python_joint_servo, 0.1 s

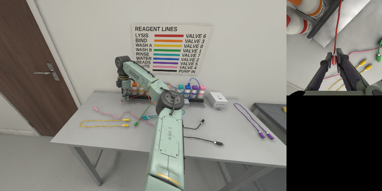R joints 16 96 -79 65 95 -102 -84, 820 196 922, -5 5 -100, -71 -70 0, 13. Torso joints 621. Base. Head 6 36. Camera 243 9 1367, 81 8 -58, 10 -100 0
arm.servo_j([0.271, 1.681, -1.372, 1.126, 1.662, -1.789, -1.463])
arm.gripper.move(0.013)
torso.move(0.621)
base.move(0.000, 0.000, 0.000)
head.move(0.100, 0.621)

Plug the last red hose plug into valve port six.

arm.servo_j([0.280, 1.715, -1.376, 1.143, 1.675, -1.789, -1.532])
arm.gripper.move(0.000)
torso.move(0.618)
head.move(0.099, 0.623)
